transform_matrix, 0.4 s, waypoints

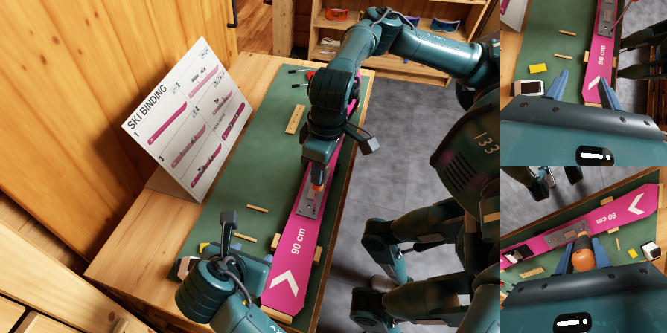R 381 116 220, -2 1 -100, 15 99 1, 33. L 462 316 168, -2 -62 -79, -100 4 0, 56. Base. Camera 338 536 745, 28 -57 -77, -93 -36 -7
right matrix: -0.989 0.149 -0.020 0.381 0.149 0.989 0.012 0.116 0.022 0.009 -1.000 0.220; gripper: 0.033
left matrix: -0.028 -0.999 -0.024 0.462 -0.787 0.037 -0.616 0.316 0.617 0.001 -0.787 0.168; gripper: 0.056
base: 0.000 0.000 0.000

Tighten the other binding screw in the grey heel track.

right matrix: -1.000 -0.016 -0.021 0.381 -0.017 1.000 0.010 0.117 0.021 0.010 -1.000 0.214; gripper: 0.000
